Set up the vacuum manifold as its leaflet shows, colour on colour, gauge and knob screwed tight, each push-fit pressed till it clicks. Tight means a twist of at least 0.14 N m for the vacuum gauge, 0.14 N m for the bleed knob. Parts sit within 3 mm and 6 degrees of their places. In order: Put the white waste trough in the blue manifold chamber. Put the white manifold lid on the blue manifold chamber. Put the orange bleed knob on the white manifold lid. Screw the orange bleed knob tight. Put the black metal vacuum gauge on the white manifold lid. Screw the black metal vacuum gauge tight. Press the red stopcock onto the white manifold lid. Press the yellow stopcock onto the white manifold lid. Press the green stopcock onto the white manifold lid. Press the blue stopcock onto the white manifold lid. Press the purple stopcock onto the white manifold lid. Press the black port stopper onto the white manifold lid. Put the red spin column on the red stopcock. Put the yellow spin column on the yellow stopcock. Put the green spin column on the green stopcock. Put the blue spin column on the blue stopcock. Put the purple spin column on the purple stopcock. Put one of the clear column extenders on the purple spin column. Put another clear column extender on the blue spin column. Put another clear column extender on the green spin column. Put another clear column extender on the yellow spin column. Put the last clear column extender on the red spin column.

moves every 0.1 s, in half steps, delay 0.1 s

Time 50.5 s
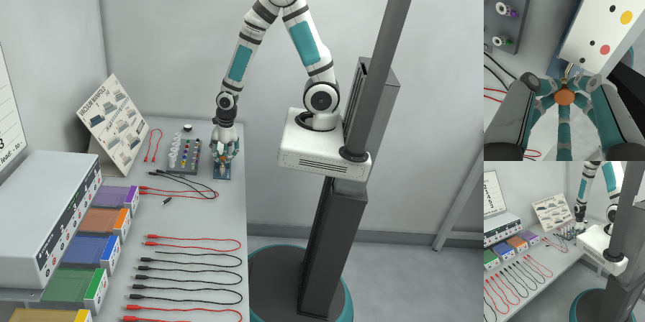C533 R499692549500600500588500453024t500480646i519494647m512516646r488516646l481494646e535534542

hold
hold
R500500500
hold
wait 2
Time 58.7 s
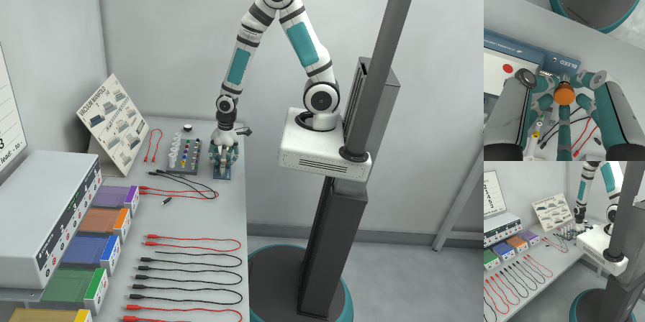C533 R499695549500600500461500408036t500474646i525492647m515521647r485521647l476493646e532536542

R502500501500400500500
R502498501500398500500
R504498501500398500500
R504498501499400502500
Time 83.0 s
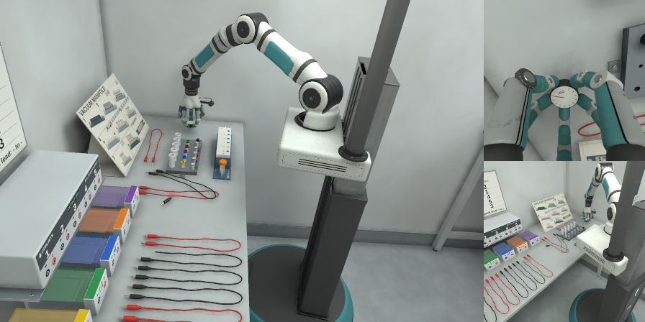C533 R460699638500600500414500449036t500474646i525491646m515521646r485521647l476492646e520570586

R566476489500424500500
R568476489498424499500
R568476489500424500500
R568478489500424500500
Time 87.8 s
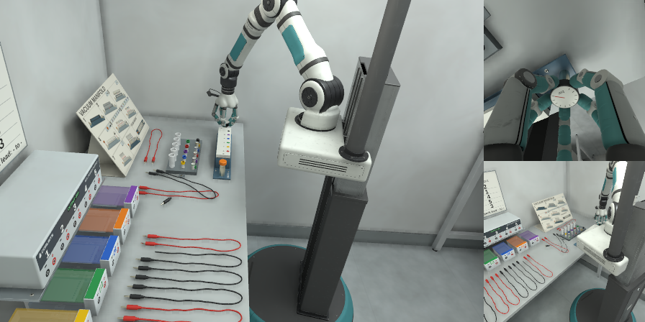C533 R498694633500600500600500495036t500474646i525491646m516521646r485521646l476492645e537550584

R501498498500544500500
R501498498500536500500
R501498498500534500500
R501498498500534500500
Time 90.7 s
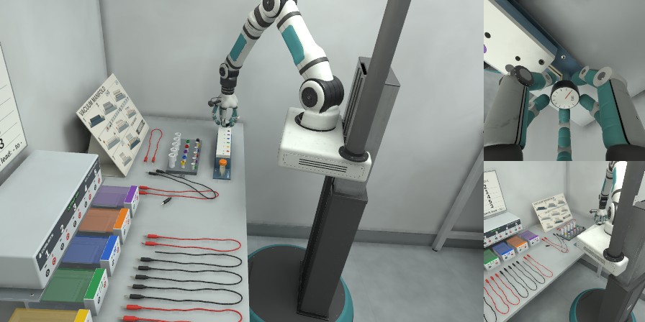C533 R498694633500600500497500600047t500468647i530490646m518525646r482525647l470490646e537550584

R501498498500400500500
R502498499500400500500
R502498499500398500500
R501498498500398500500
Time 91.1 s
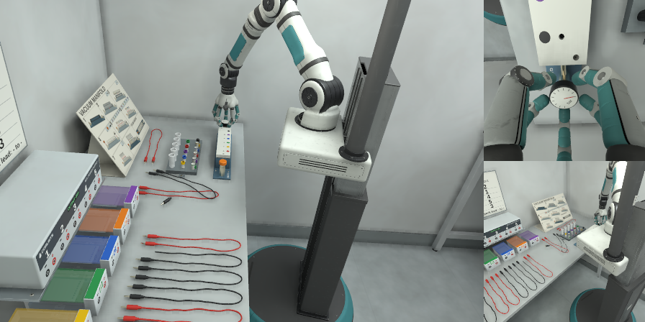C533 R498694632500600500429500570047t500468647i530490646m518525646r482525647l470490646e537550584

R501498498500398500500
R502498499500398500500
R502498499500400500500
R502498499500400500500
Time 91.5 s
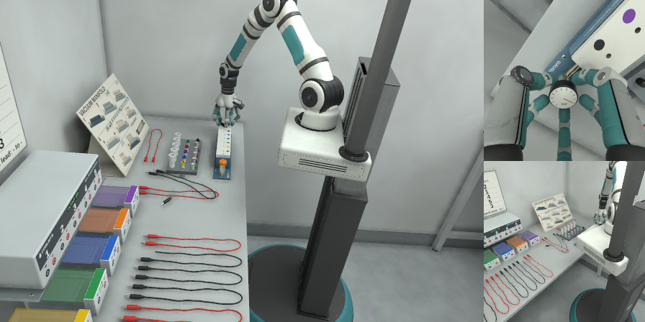C533 R498694632500600500400500500047t500468647i530490646m518525646r482525647l470490646e537550584

R500498500500398500500
R500498500500398500500
R502500499500398500500
R502500499502400501500
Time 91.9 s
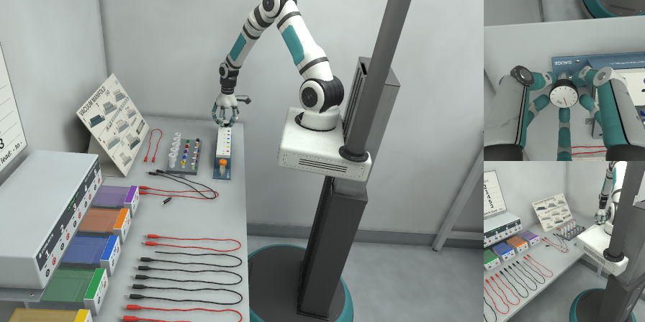C533 R498694633500600500428500430047t500468647i530490646m518525646r482525647l470490646e537551584

R502498499502400501500
R501496498500398500500
R501498498500398500500
R501498498500398500500
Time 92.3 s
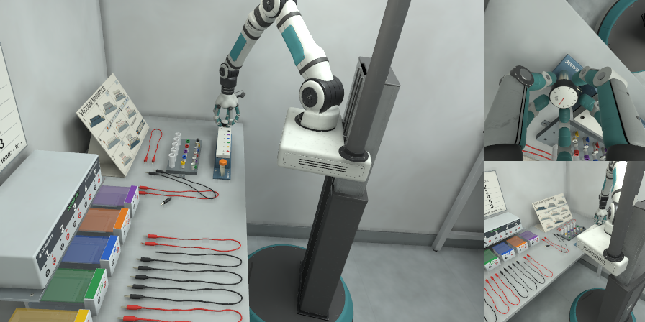C533 R498694633500600500497500400047t500468647i530490646m518525646r482525647l470490646e537551584

R502498499500422500500
R502498499500464500500
hold
hold
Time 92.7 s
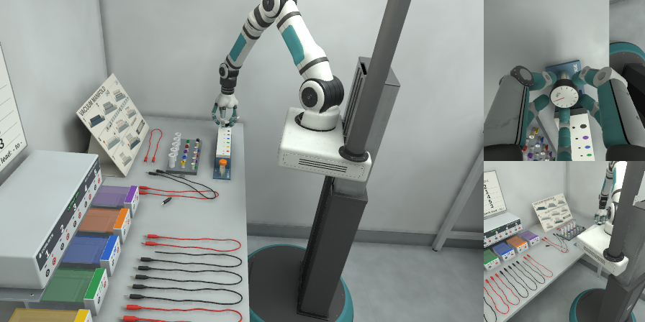C533 R498694632500600500541500409047t500468647i530490646m518525646r482525647l470490646e537551584

R501498498500500500500t500503500i499501500m499499500r501499500l501500500
R501496498t500506500i496502500m497497500r503496500l504501500
hold
R502500499499508502500t500501499i496501500m497497500r503496500l504501500
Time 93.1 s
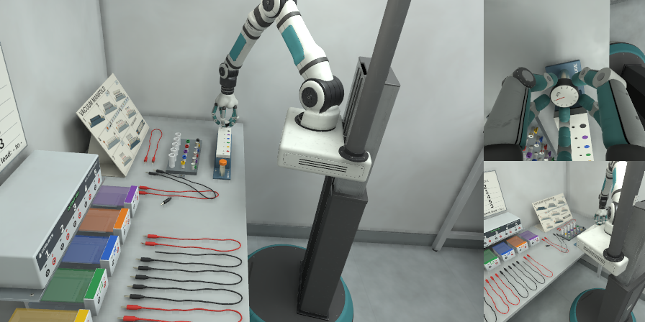C533 R498693632500600500541500409040t500472647i528491647m517523646r484523647l472491646e537550583

R502500499499542502500t500500499i501500500m498496500r502497500l504502500
R502500499500580500500t500505498i497501499m498498499r502497499l502501499
R502500499500598500500t500510497i491504496m495493496r505492496l508503496
R502500499500602500500t500514495i484506493m491489493r509487493l514504493
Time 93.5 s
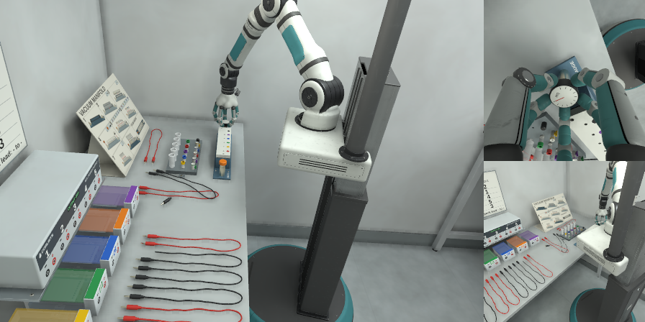C533 R498694633500600500492500400037t500473647i526491646m516521646r485521647l474492646e537551584

R502498499500602500500t500515493i482506491m489486491r510485490l517504491
R501498498500602500500l517504492
R501498498500602500500t500514494i484505492r510484491
R501498498500602500500m490487492r510485491
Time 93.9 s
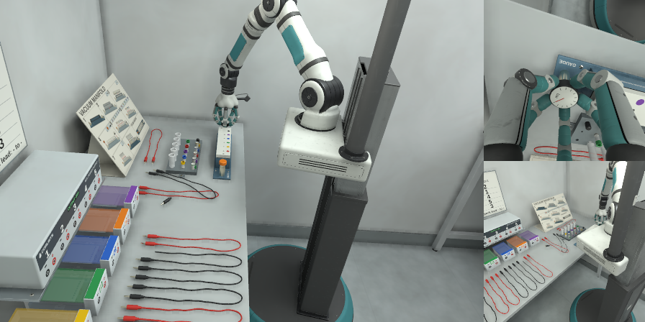C533 R498694633500600500424500435036t500474646i525492646m515521646r485521646l475492646e537551584

R501498496500602500500
R503498497500600500500
R503498497498600499500
R501498496498602501500
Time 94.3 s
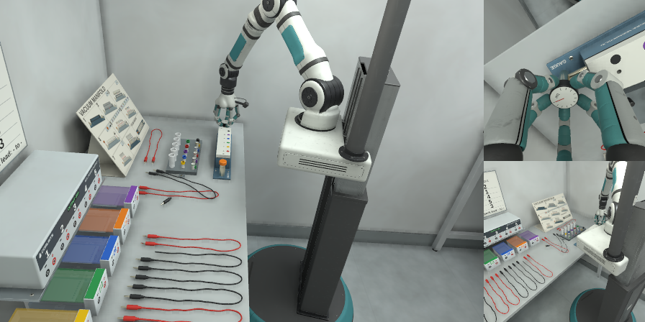C533 R498694633500600500400500505036t500474647i525493646m515521646r485521646l475492646e537551584

R501498496500602500500
R501498496500602500500
R501498496500602500500
R501498496500602500500
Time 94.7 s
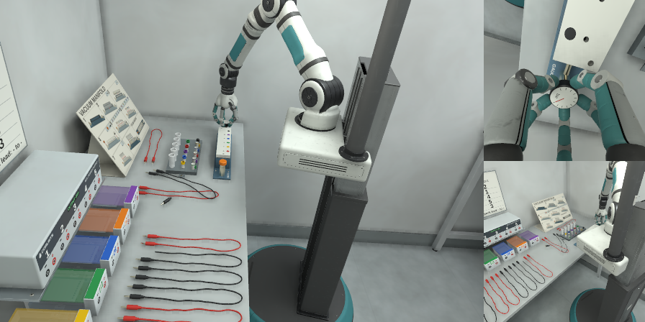C533 R498694633500600500432500574036t500474647i525493646m515521646r485521646l475492646e537551584

R501498496500602500500
R501498496499602502500
R501498496499602502500
R501498496500602500500
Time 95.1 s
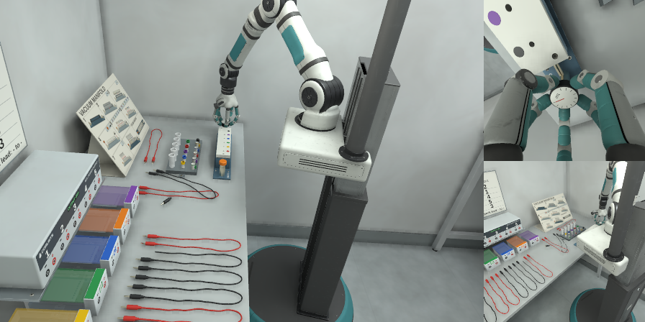C533 R498694633500600500503500600036t500474647i525493646m515522646r485521646l475492646e537551584

R501498496500600500500t500513494i484503492
R501498496500600500500
R501498496500602500500
R501498496500602500500
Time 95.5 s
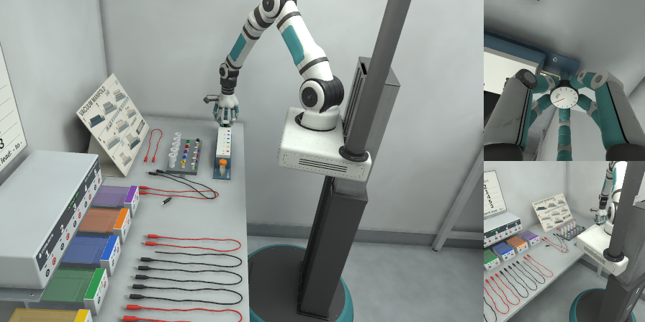C533 R498694633500600500572500570036t500474646i525493646m515521646r485521646l475493646e537551584

R501498496500602500500
R501498496500602500500r510483490
R501498496502602501500
R501498496502602501500
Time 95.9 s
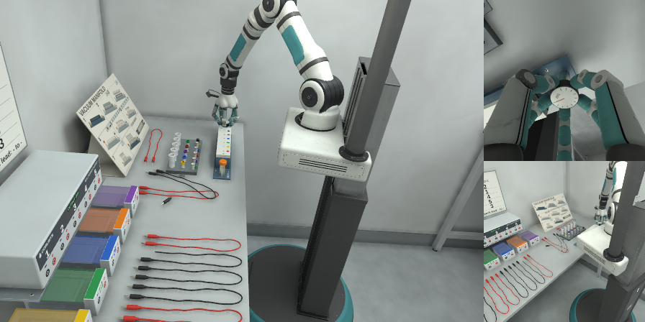C533 R498694633500600500600500500036t500474647i525492646m515521646r485521646l475493646e537551584

R501498496500602500500
R501498498500592500500
R501498498500554500500
R501498498500518500500
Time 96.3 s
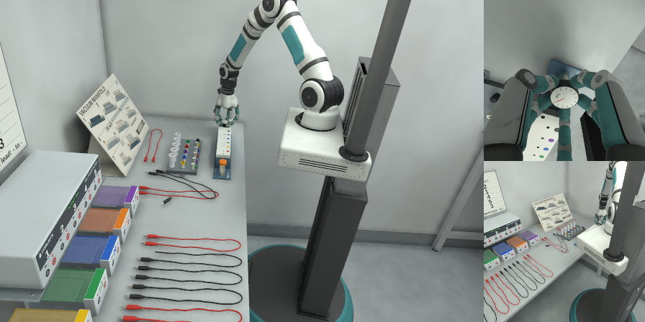C533 R498694633500600500581500442036t500474647i525492646m515521646r485521646l475492646e537551584

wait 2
R501496498t500509496i488503495m492491495r507488494l512502495
Rt500503499i496501499m498497499r502496499l503501499
Rt500499500i501500500m501500500r500501500l499500500
R501498498500492500500
R501500498500458500500m500500499r500500499
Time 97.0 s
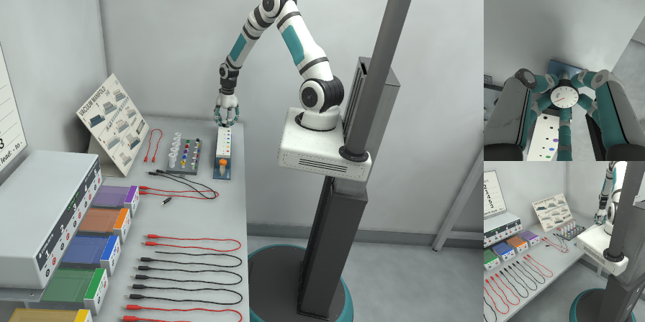C533 R498694633500600500582500443040t500472647i527492647m517523646r484523647l474492646e537551584

R501500498500420500500t500499500i500499500m500501500r499500500l499500500
R502498499500402500500t500497500i502498500m501502500r498502500l497499500
R502498499500398500500m502502500
R502498499500398500500i502499499l499499499
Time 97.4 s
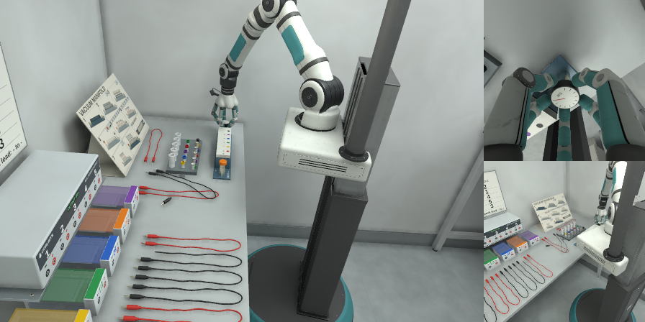C533 R498694633500600500600500507044t500470647i529491646m517525646r483524646l472491646e537551584

R502498499500398500500t500499500i501500500l500499500
R502498499500398500500r499501500l499499501
R501498498500400500500
R501498498500400500500
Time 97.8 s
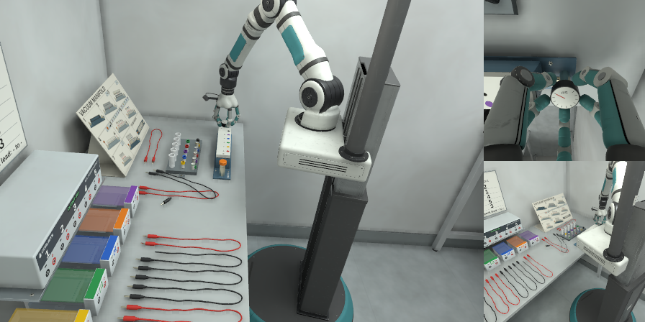C533 R498694632500600500567500574046t500469647i530491646m518525646r482525646l471490646e537551584

R502498499500398500500
R502498499500398500500
R502498501500400500500
R500498500500400500500i500499500
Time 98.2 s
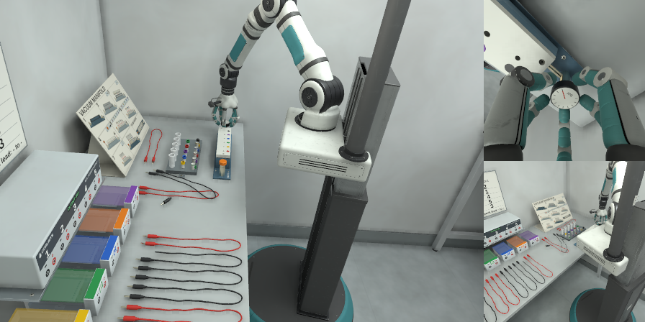C533 R498694633500600500496500600046t500469647i530491646m518525646r482525646l470490647e537551584

R501498498498398499500
R501498498500398500500
R502498499500400500500
R502498499500400500500
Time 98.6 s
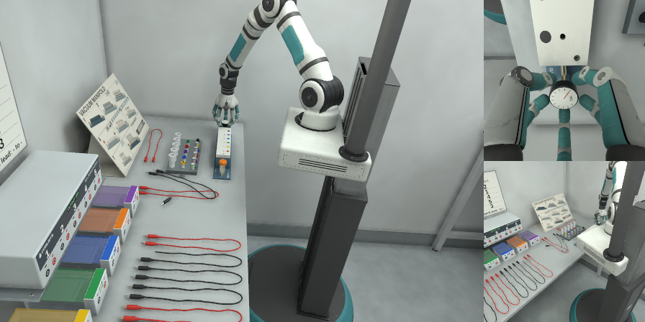C533 R498694632500600500428500569046t500469647i530490646m518525646r482525646l470490647e537551584

R502498499500398500500
R502498499500398500500
R501498498500400500500
R501498498500400500500
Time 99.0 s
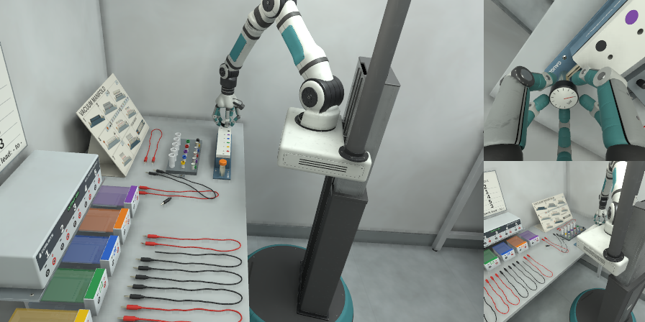C533 R498694632500600500400500499046t500469647i530490646m518525646r482525646l470490647e537551584

R501498498500398500500
R502498499500398500500
R502498499500400500500
R502498499500400500500
